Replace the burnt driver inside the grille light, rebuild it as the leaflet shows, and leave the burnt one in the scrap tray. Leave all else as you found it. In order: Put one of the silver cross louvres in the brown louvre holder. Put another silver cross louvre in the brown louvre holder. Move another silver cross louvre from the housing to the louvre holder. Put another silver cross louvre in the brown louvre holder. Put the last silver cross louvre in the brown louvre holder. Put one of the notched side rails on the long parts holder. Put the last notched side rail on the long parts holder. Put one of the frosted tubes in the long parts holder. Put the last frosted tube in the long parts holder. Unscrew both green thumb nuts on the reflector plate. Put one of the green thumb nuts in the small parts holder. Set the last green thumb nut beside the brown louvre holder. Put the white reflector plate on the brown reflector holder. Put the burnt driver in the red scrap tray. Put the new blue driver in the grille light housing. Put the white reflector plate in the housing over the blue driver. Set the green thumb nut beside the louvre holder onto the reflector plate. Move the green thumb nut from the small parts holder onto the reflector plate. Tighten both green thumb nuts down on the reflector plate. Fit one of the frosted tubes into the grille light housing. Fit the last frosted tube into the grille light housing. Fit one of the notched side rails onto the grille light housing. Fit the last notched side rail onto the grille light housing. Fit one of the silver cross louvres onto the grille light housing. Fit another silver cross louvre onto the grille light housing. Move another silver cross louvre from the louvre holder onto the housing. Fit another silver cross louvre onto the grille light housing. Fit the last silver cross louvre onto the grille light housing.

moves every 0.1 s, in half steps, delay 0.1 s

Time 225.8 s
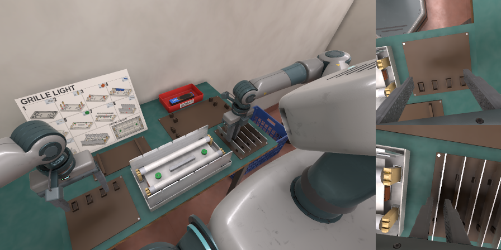C548 R556673391500600500585500553022e636587410 L430641307500600500415500447099e390563233

R501522498
R501512498
R500504500
hold
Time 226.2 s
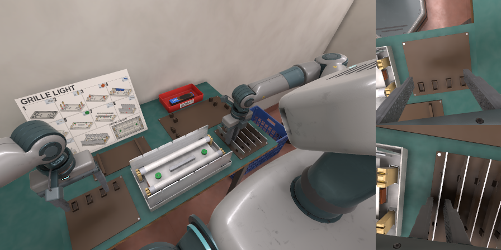C548 R556676391500600500585500553022e636589410 L430641307500600500415500447099e390563233

hold
R501500498500500500478
hold
hold
hold
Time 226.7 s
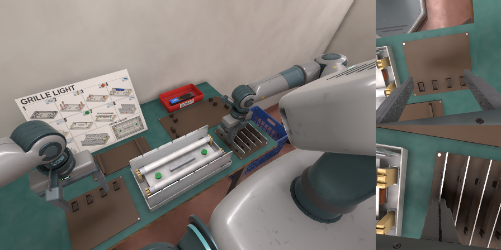C548 R556676391500600500585500553001e636589410 L430641307500600500415500447099e390563233

R503496499
R503484499e502486501
R501470498e502476501
R501448498
R501430498
